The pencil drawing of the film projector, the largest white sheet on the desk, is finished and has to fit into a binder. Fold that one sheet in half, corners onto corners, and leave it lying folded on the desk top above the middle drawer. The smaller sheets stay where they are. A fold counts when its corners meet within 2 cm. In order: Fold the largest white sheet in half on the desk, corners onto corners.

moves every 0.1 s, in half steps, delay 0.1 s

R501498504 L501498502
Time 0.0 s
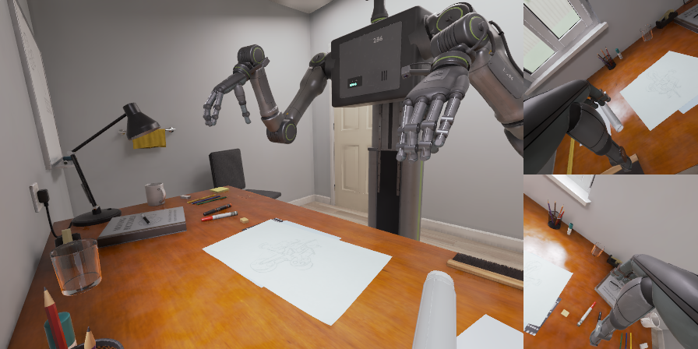C510 R477491456500600500420500440114t518487647i525624648m505625649r485625645l467623622e524503517 L582516372500600500580500560114t518513647i525376648m505375649r485375645l467377622e670515397

R501500504 L501496502
R501504504
R501510502e498510500 Le492506492
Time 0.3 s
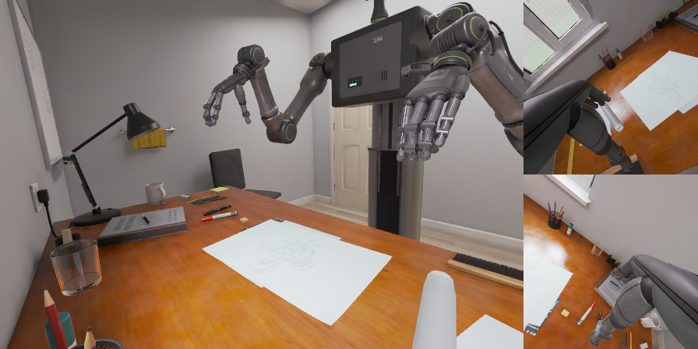C510 R477491456500600500420500440114t518487647i525624648m505625649r485625645l467623622e524503517 L583516372500600500580500560114t518513647i525376648m505375649r485375645l467377622e670514396

R500516502e498518500 Le489510485
R500524502e496526499 Le487512478
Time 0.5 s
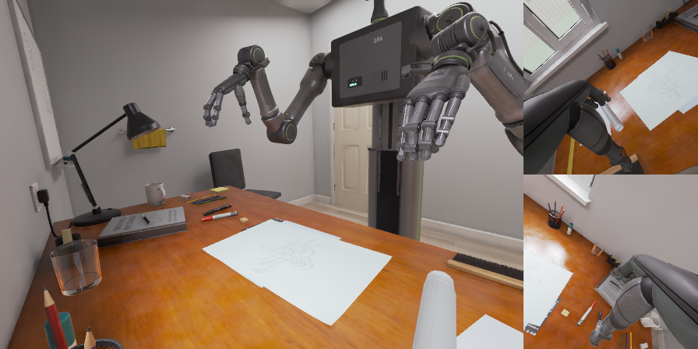C510 R477492456500600500420500440114t518487647i525624648m505625649r485625645l467623622e525504517 L583516372500600500580500560114t518513647i525376648m505375649r485375645l467377622e670515396

R500530502e496530499 Le485512474
R501536504e498536501 Le484514470
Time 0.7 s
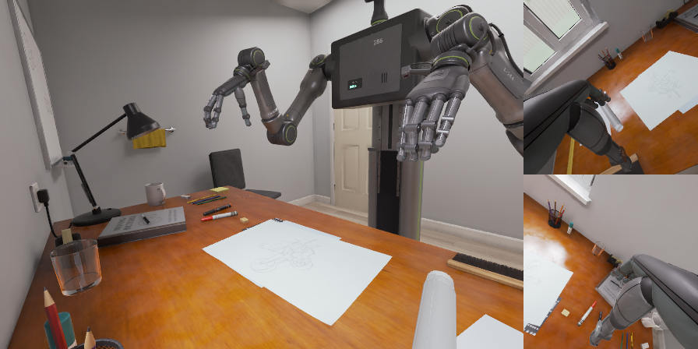C510 R477494456500600500420500440114t518487647i525624648m505625649r485625645l467623622e524506516 L583516372500600500580500560114t518513647i525376648m505375649r485375645l467377622e670516395

R501540504e498542501 Le483514465
R501544504e498546501 Le482516463
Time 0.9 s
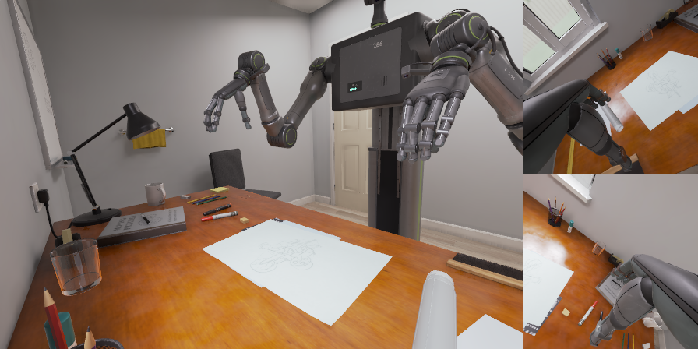C510 R477497456500600500420500440114t518487647i525624648m505625649r485625645l467623622e524509517 L583516372500600500580500560114t518513647i525376648m505375649r485375645l467377622e669517392

R501548504e498550500 Le480516461
R500552502e498552500 Le481514459
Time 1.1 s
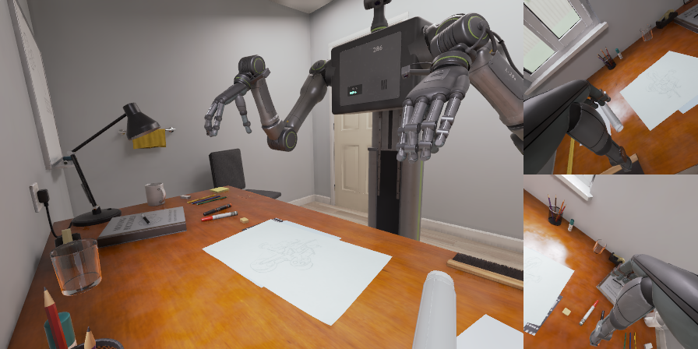C510 R477501456500600500420500440114t518487647i525624648m505625649r485625645l467623622e524512517 L583516372500600500580500560114t518513647i525376648m505375649r485375645l467377622e668518389

R500554502e500554500 Le479514458
R500556502e500556500 Le481512459
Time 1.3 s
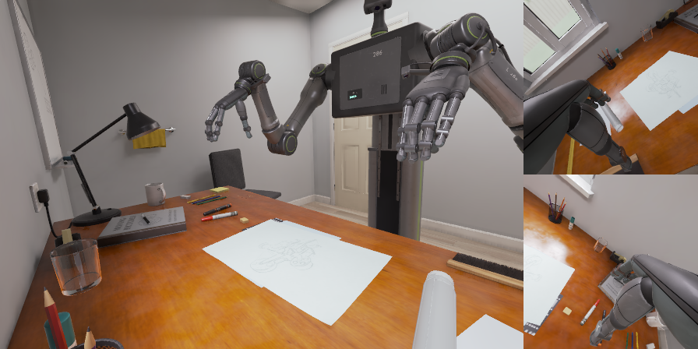C510 R477505456500600500420500440114t518487647i525624648m505625649r485625645l467623622e524517517 L582516372500600500580500560114t518513647i525376648m505375649r485375645l467377622e667519386

R501556504e500556500 Le478512460
R501556504e500556500 Le480512461
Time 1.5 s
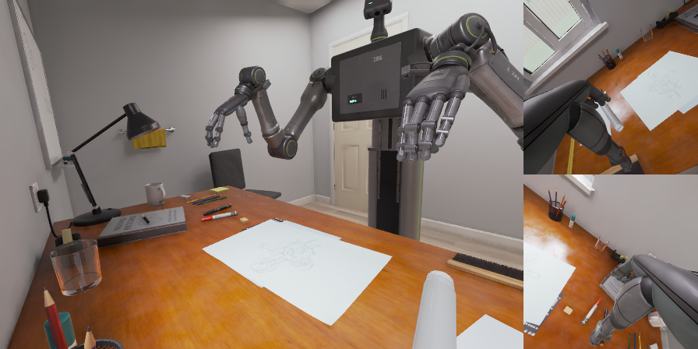C510 R477510456500600500420500440114t518487647i525624648m505625649r485625645l467623622e524521517 L582516372500600500580500560114t518513647i525376648m505375649r485375645l467377622e666520382

R501552504e498554500 Le478510462
R501550502e496552499 Le479510464
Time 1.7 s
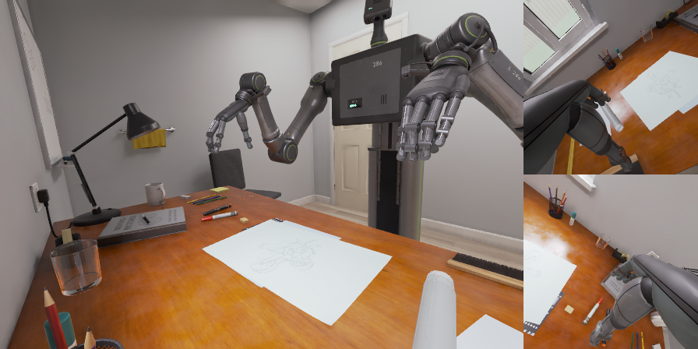C510 R477514456500600500420500440114t518487647i525624648m505625649r485625645l467623622e525526517 L583516372500600500580500560114t518513647i525376648m505375649r485375645l467377622e664521379

R501546502e496550499 Le481510469
R501542502e498544500 Le482508471
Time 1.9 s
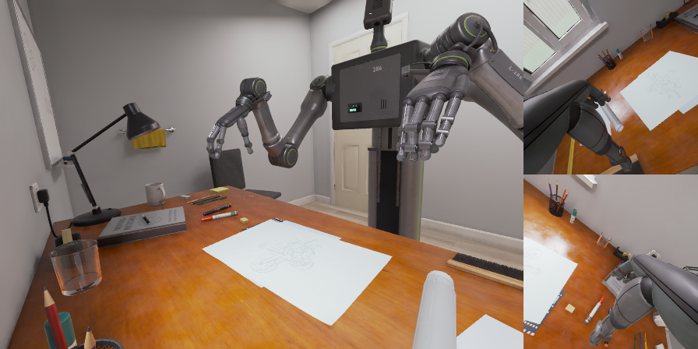C510 R477519456500600500420500440114t518487647i525624648m505625649r485625645l467623622e524531517 L583516372500600500580500560114t518513647i525376648m505375649r485375645l467377622e663522376

R499538504e498540500 Le485508476
R499532504e498534500 Le486508482
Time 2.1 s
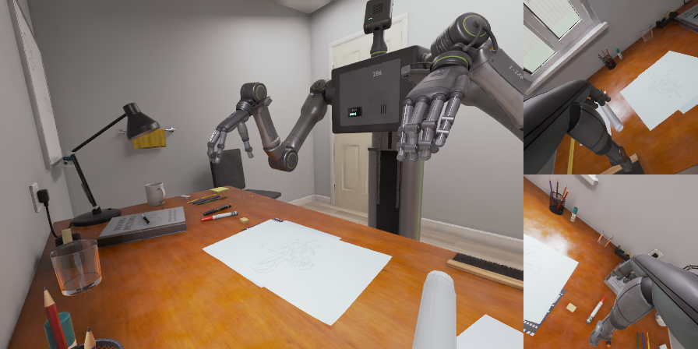C510 R477523456500600500420500440114t518487647i525624648m505625649r485625645l467623622e524534516 L583516372500600500580500560114t518513647i525376648m505375649r485375645l467377622e662522373

R499528504e498528500 Le489508487
R501520502e500520500
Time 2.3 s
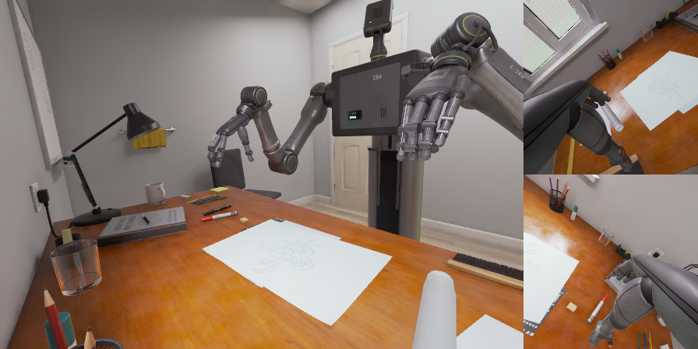C510 R477526456500600500420500440114t518487647i525624648m505625649r485625645l467623622e524537517 L583516372500600500580500560114t518513647i525376648m505375649r485375645l467377622e661522371

R501514502e500514500 L501500504
hold
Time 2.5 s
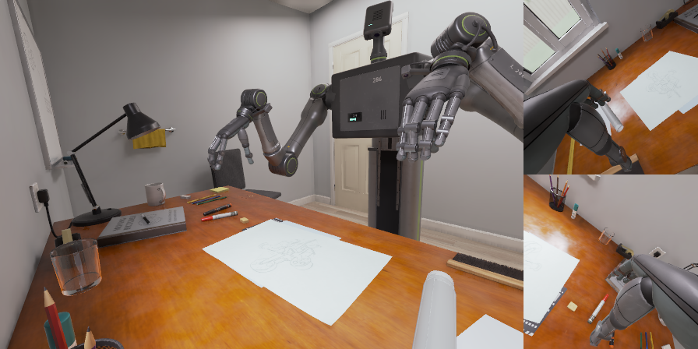C510 R477528456500600500420500440114t518487647i525624648m505625649r485625645l467623622e524539517 L583516372500600500580500560114t518513647i525376648m505375649r485375645l467377622e661522370

hold
L500498502
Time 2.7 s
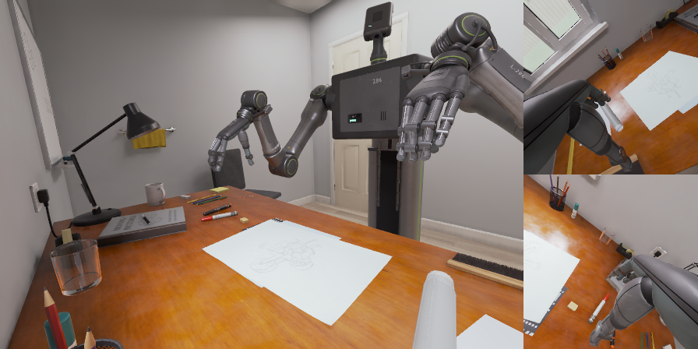C510 R477528456500600500420500440114t518487647i525624648m505625649r485625645l467623622e524540517 L583516372500600500580500560114t518513647i525376648m505375649r485375645l467377622e660523370

hold
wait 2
L501500502
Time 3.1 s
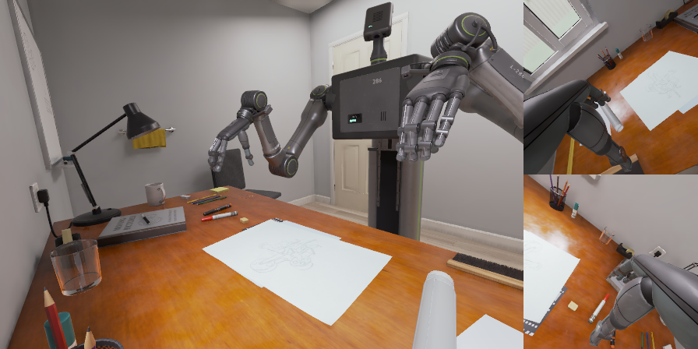C510 R477529456500600500420500440114t518487647i525624648m505625649r485625645l467623622e524540517 L582516372500600500580500560114t518513647i525376648m505375649r485375645l467377622e660523370

R501510502e498512500 L501510502e495516503
R501528502e498530500 L501528502e495534503
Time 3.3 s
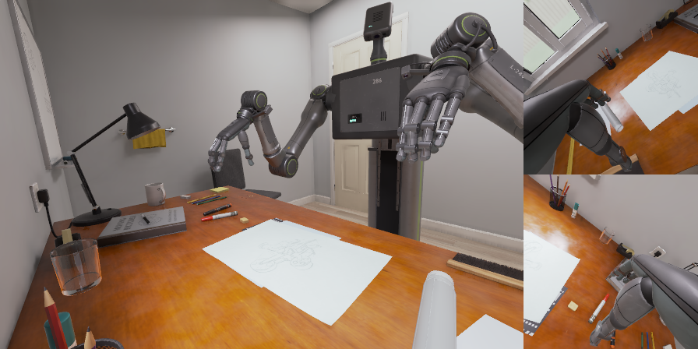C510 R477529456500600500420500440114t518487647i525624648m505625649r485625645l467623622e524540517 L582517372500600500580500560114t518513647i525376648m505375649r485375645l467377622e660523370

R500548502e500548502 L501546502e495552503
R500562502e503558503 L500560502e498566508
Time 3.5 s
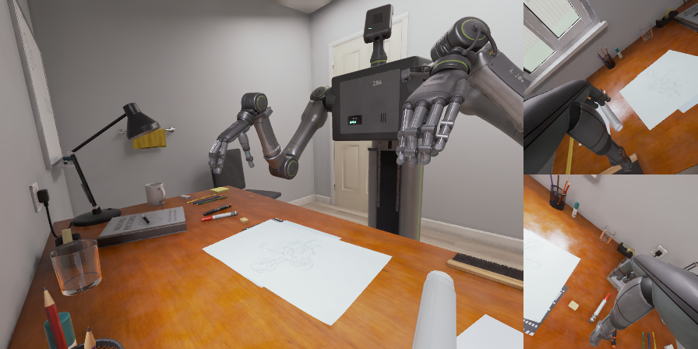C510 R477531456500600500420500440114t518487647i525624648m505625649r485625645l467623622e524542516 L583519372500600500580500560114t518513647i525376648m505375649r485375645l467377622e660525370

R499564504e505560503 L500562502e498568508
R501560504e503558503 L501558504e498564508
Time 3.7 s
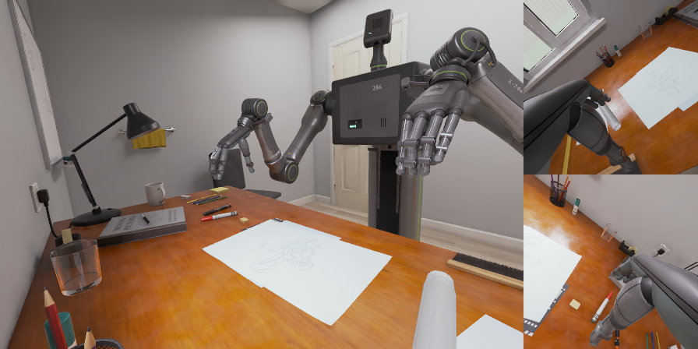C510 R477537456500600500420500440114t518487647i525624648m505625649r485625645l467623622e525547517 L582525372500600500580500560114t518513647i525376648m505375649r485375645l467377622e661529370

R501554502e500554500 L501554504e497560505
R501544502e495548497 L501544504e494552499
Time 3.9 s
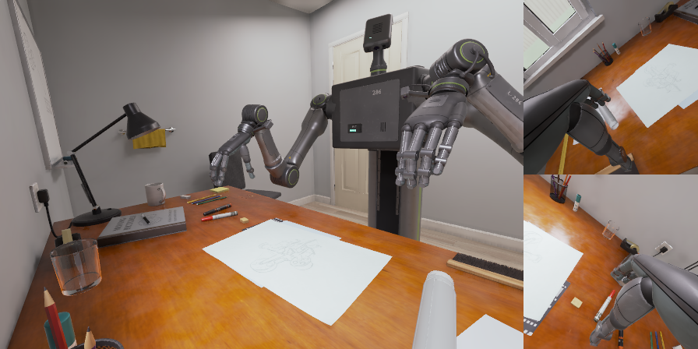C510 R477542456500600500420500440114t518487647i525624648m505625649r485625645l467623622e525552517 L582530372500600500580500560114t518513647i525376648m505375649r485375645l467377622e661534371

R500528502e491534496 L501528502e493536496
hold
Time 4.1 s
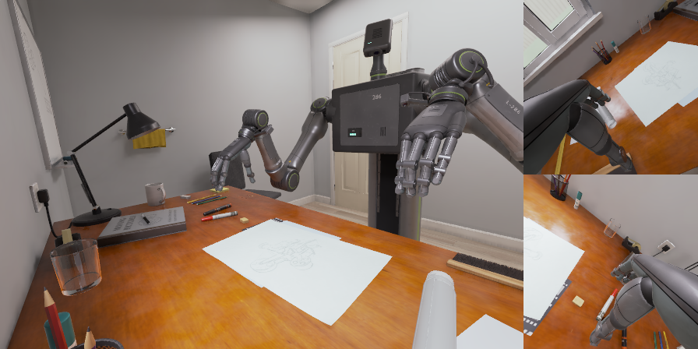C510 R477546456500600500420500440114t518487647i525624648m505625649r485625645l467623622e525556517 L582534372500600500580500560114t518513647i525376648m505375649r485375645l467377622e661539371

hold
hold
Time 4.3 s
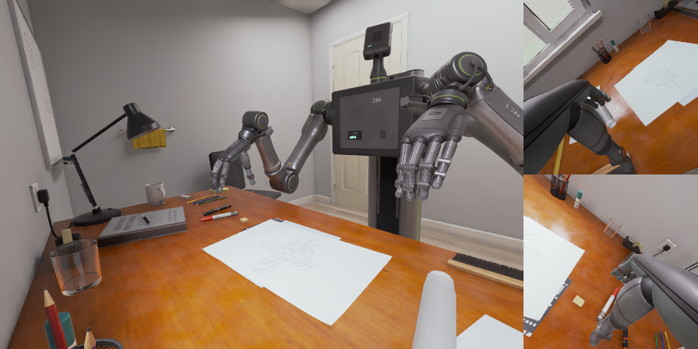C510 R477546456500600500420500440114t518487647i525624648m505625649r485625645l467623622e524558517 L582534372500600500580500560114t518513647i525376648m505375649r485375645l467377622e660541370

hold
hold
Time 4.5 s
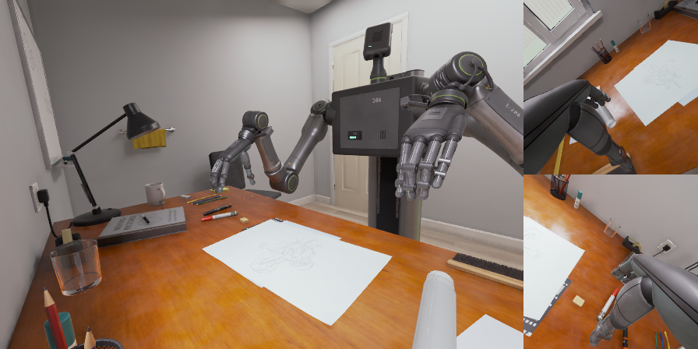C510 R477546456500600500420500440114t518487647i525624648m505625649r485625645l467623622e524558517 L583534372500600500580500560114t518513647i525376648m505375649r485375645l467377622e660541370

hold
Rt513508502i501506498m500502500
Rt551538498i502517492m500513498r499507498l499501499
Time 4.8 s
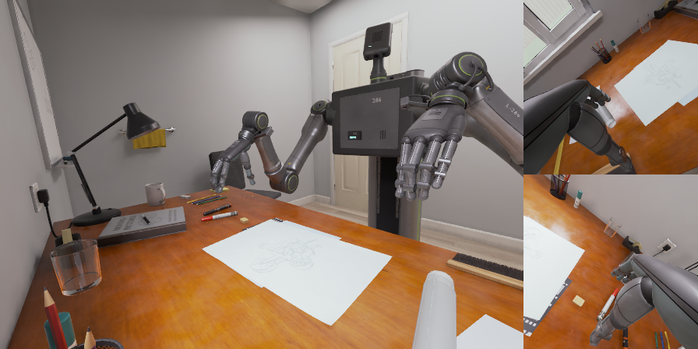C510 R477547456500600500420500440114t518488647i525624648m505625649r485625645l467623622e524558517 L583534372500600500580500560114t518513647i525376648m505375649r485375645l467377622e660541370

Rt570574479i504533480m500537489r498514495l496507495
Rt552599455i506541469m500549477r496534483l491516488
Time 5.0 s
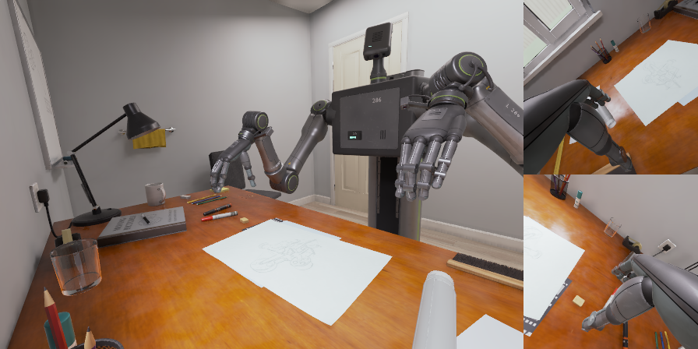C510 R477547456500600500420500440107t553509649i526633645m505634648r485629644l466622623e524558517 L583534372500600500580500560114t518513647i525376648m505375649r485375645l467377622e660541370

Rt500599444i504528477m501534482r496532482l488521483
Rt476566460i503515486m501516487r496528480l490517484
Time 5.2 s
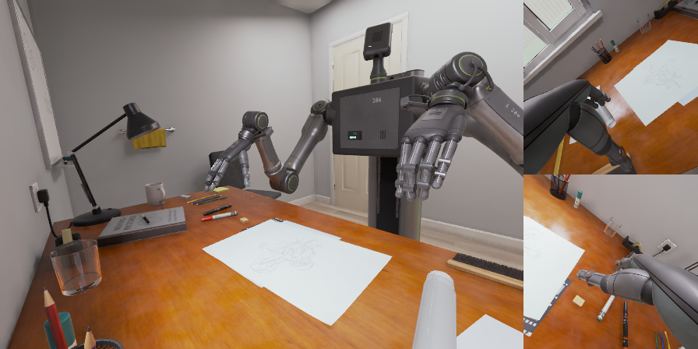C510 R477547456500600500420500440071t594575618i530660627m505669633r482651634l461632617e524558517 L583534372500600500580500560114t518513647i525376648m505375649r485375645l467377622e660541370

Rt479531480m500509492r498515486l495508491
Rt489509495i501506493m500507493l498503496
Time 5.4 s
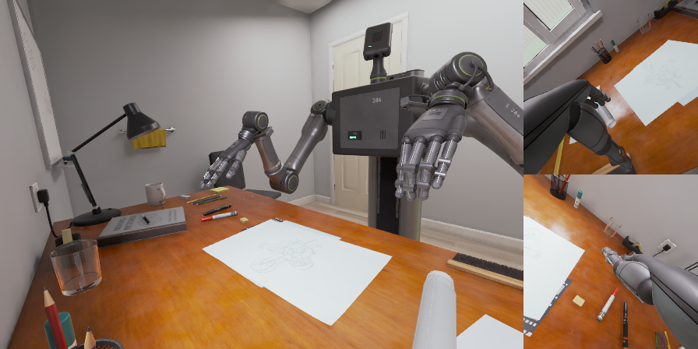C510 R477547456500600500420500440034t573619590i531666621m505677627r480668622l455642607e524558517 L583534372500600500580500560114t518513647i525376648m505375649r485375645l467377622e660541370

Rt495502500l498503496
Ri500501499m500502497 Li499500500m500504500r500501500
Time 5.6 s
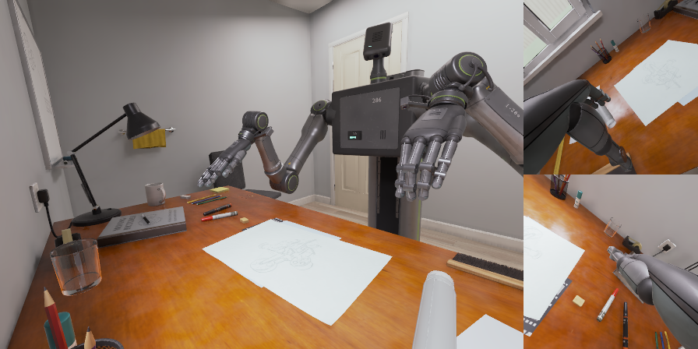C510 R477547456500600500420500440034t569623588i532668618m505682623r479672617l454642607e524558517 L583534372500600500580500560114t518513647i525376648m505375649r485375645l467377622e660541370

Rm500503496 Li497500500m500528496r500519501l501505503
Rm500503496l499504495 Li495500500m501560475r500551490l502532507
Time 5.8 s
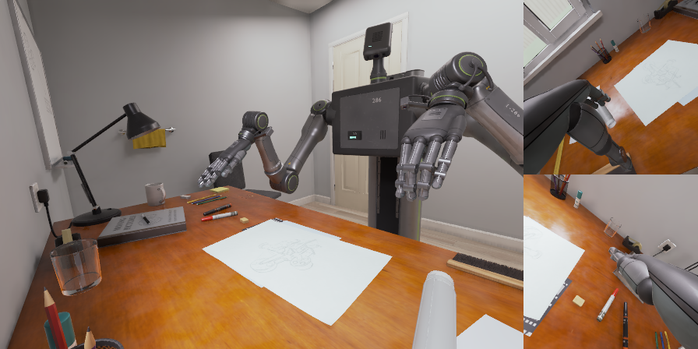C510 R477547456500600500420500440033t566624589i532669618m505680624r479672616l453643606e524558517 L583534372500600500580500560114t518513647i524376648m505379649r485376645l467377622e660541370

Ri500501498m500503496 Li494500500m502561452r502572457l508568489
Rm500503496 Lm502538450r503554438l508569456
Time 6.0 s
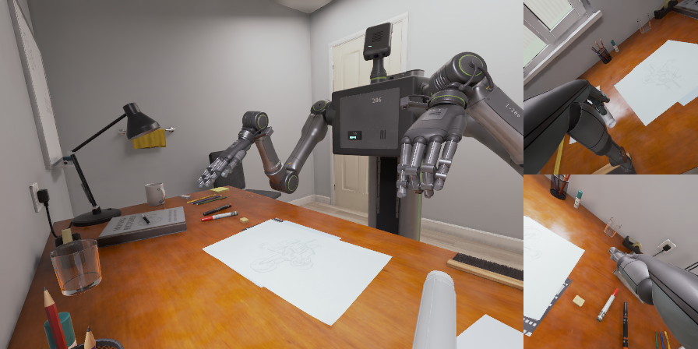C510 R477547456500600500420500440033t566624589i532669618m505680625r479672616l453643605e524558517 L583534372500600500580500560095t518513647i521377648m505423634r485414640l468399629e660541370

R501498502i500500499 Lm502514470r502523448l505540446
Ri500500499l500502497 Lm501504490l501508462
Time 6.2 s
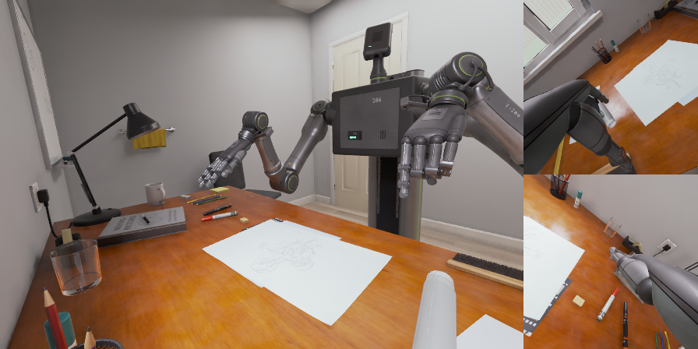C510 R477547456500600500420500440032t566624589i531667620m505680625r479672616l453644604e524558517 L583534372500600500580500560084t518513647i518377648m507446598r487452593l474454597e660541370

Ri500504495 Lm500502493l500498488
L500498502l501500497
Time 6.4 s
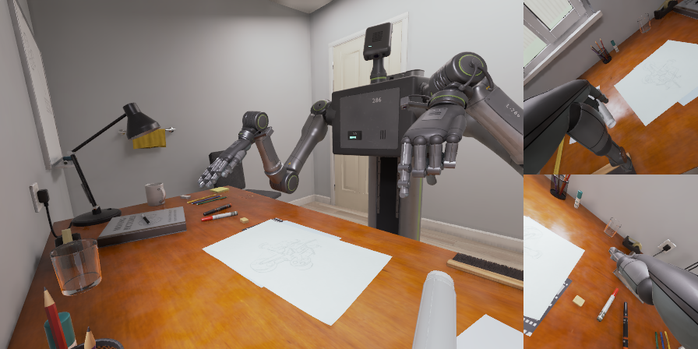C510 R477547456500600500420500440031t566624589i531665622m505680625r479672616l453644605e524558517 L583534372500600500580500560083t518513647i518376648m507448594r488453580l474455575e660541370

R505504503498492500500 L485504494506502501500m500500496r500499499l501500498
R513512507499482498500 L465510482512506501500l501499497
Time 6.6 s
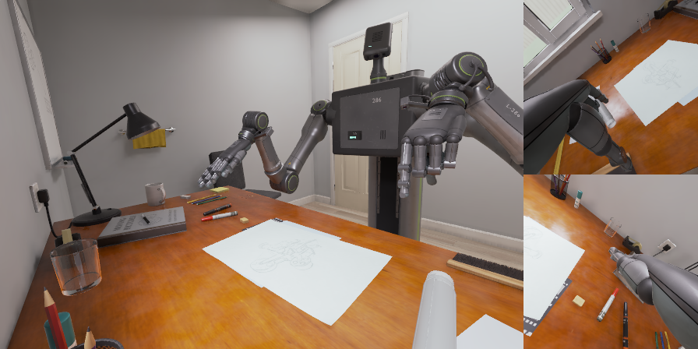C510 R477547456500600500420500440032t566624589i531667620m505680625r479672616l453643605e524558517 L582534372500600500580500560083t518513647i518376648m507449589r488453579l475455574e661541370

R522524509499470498500 L440520466522510501500
R530530511497462495500 L421530453530514503500
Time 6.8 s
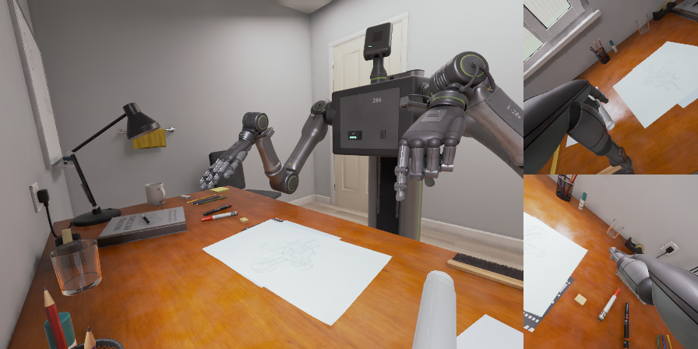C510 R478548456500600500424500436032t566624589i531667620m505680625r479672616l453643605e524559518 L579536370500600504581497558083t518513647i518376648m507448588r488452578l475454572e660541370

R540536513495456495500 L411540442535514508500
R545540517491452494500 L405546439539514511500
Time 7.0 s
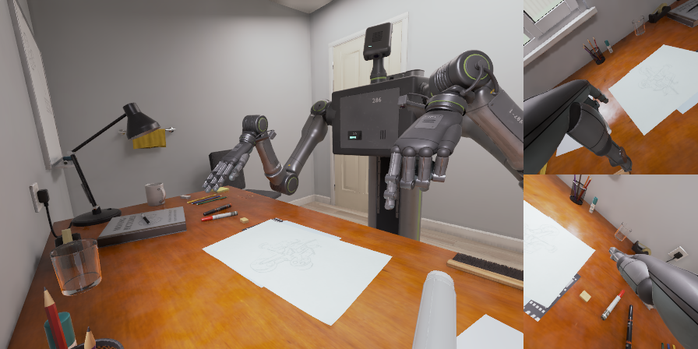C510 R481551457501600499431501427032t566624589i531667620m505680625r479672616l453643605e524561520 L573538367500599514584492554083t518513647i518376648m507448588r488452578l475453571e657541370

R551542520489452493500 L408552438538510515500
R556544523487452493500 L410556438537508519500
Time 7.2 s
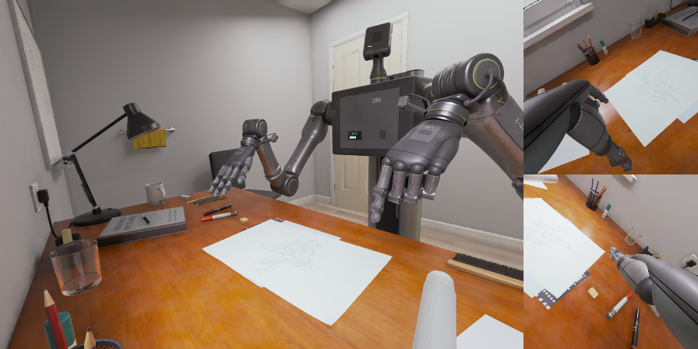C510 R484554458503600498442500419032t566624589i531667620m505680625r479672616l453643605e525564525 L565542362498597525586489550083t518513647i518376648m507448588r488452578l475453571e653542371

R560550524485452492500 L414562437536504521500
R566554526483452492500 L418568438534500522500
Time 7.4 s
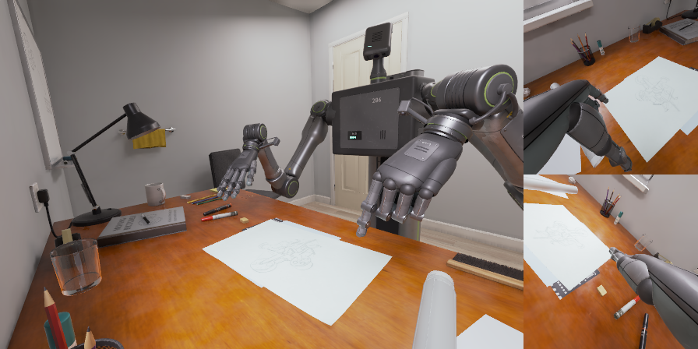C510 R489558459505600495454498411032t566624589i531667620m505680625r479672616l453643605e526567530 L557547357495593535588487546083t518513647i518376648m507448588r488452578l475453571e649542372

R569560528479454491500 L424576437532496522500
R573564531478456491500 L428580440530492523500
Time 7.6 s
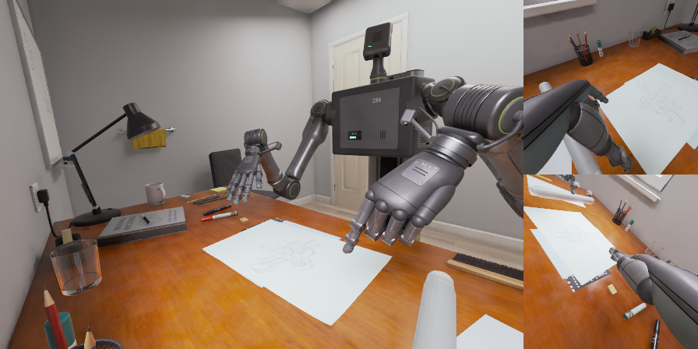C510 R494562461507599492466495406032t566624589i531667620m505680625r479672616l453643605e528571535 L550552352490589545589487544083t518513647i518376648m507448588r488452578l475453571e646543373

R576566536476458490500 L440576449526490520500
R578568536474460490500 L456566461519490517500
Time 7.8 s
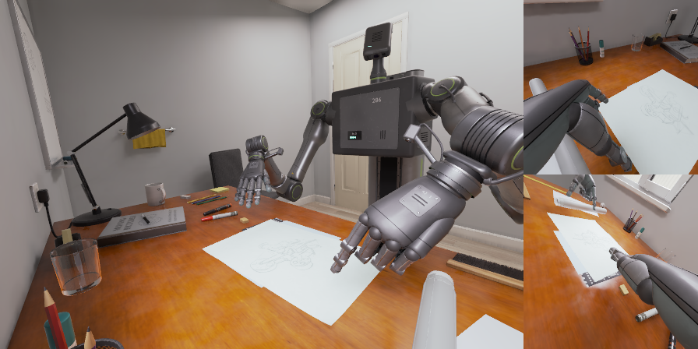C510 R502569464512598485481488403032t566624589i531667620m505680625r479672616l453643605e534577545 L543560347483582554589489545083t518513647i518376648m507448588r488452578l475453571e640543374

R570558535474464490500 L473542475512492511500
R559546530477472493500
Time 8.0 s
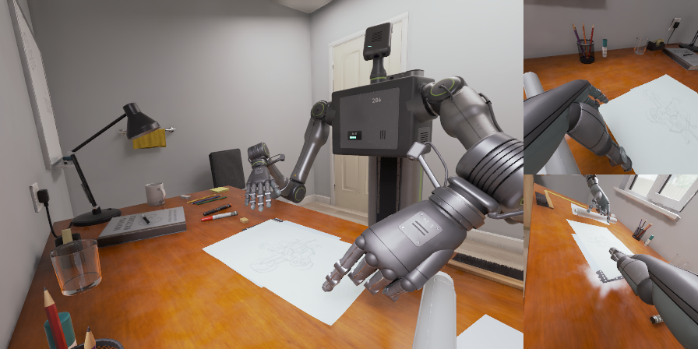C510 R507573466515597481489483402032t566624589i531667620m505680625r479672616l453643605e537579549 L540564344480580557588489546083t518513647i518376648m507448588r488452578l475453571e639543375

R538530521485482494500 L495506497
hold
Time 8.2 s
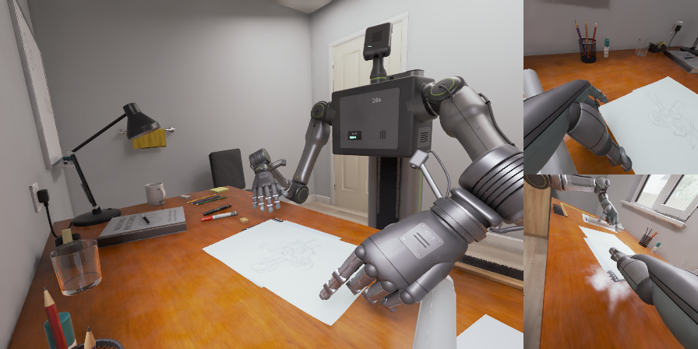C510 R512577468518595476496477403032t566624589i531667620m505680625r479672616l453643605e542582555 L539565344478578558588490547083t518513647i518376648m507448588r488452578l475453571e638544375

hold
hold
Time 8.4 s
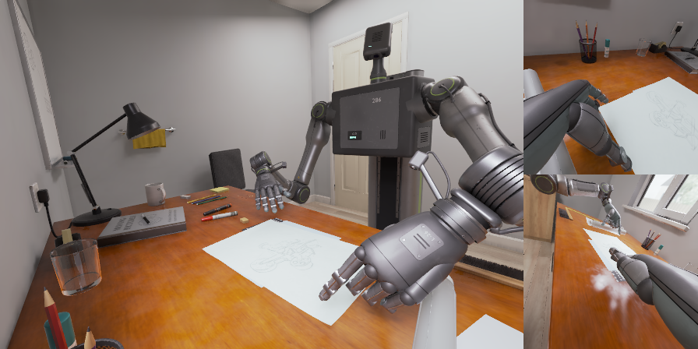C510 R513578468520595475498475403032t566624589i531667620m505680625r479672616l453643605e544584557 L539566343477578558588490547083t518513647i518376648m507448588r488452578l475453571e638544375

hold
hold
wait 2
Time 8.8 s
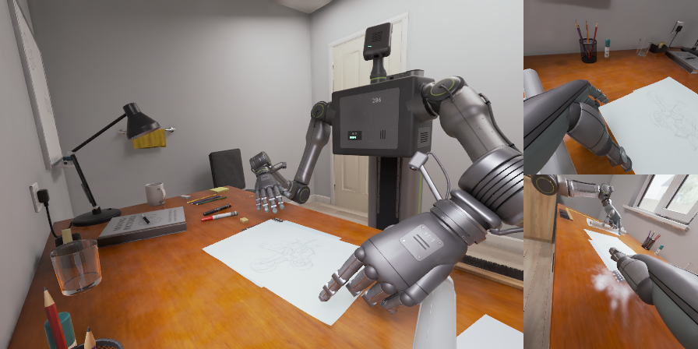C510 R513578468520595475498475403032t566624589i531667620m505680625r479672616l453643605e544584557 L539566343477578558587490547083t518513647i518376648m507448588r488452578l475453571e638544375

R501498504 L501494504
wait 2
L501496504
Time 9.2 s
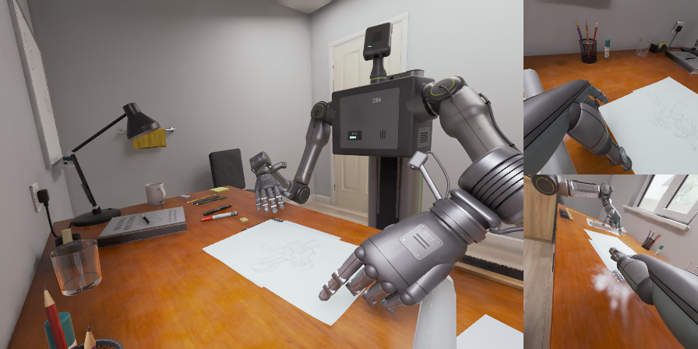C510 R513578468520595475498475403032t566624589i531667620m505680625r479672616l453643605e544584558 L539565343477578558587490548083t518513647i518376648m507448588r488452578l475453571e638544375

hold
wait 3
R500526498499500494500 L500522498
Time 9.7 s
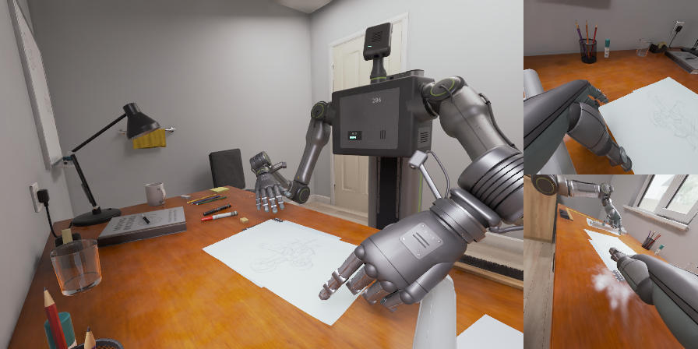C510 R513578469520595475498475403032t566624589i531667620m505680625r479672616l453643605e544584558 L539565344477578558587490548083t518513647i518376648m507448588r488452578l475453571e638544375

R501550496498500489500 L501544496
R501556496498500489500 L501550496
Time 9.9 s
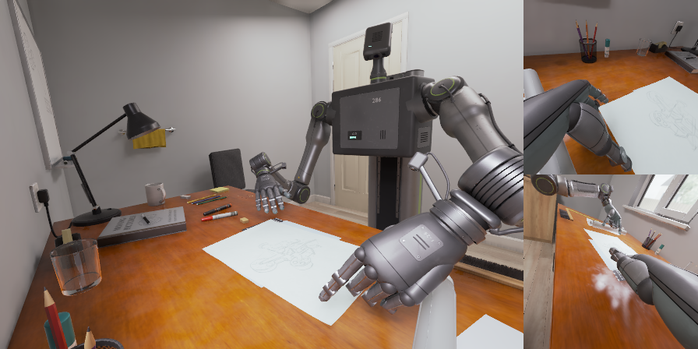C510 R513580468522594475498475403032t566624589i531667620m505680625r479672616l453643605e544584558 L539567343477578558587491547083t518513647i518376648m507448588r488452578l475453571e638544375

R502542499499500494500 L500538498
R502526500 L500522502
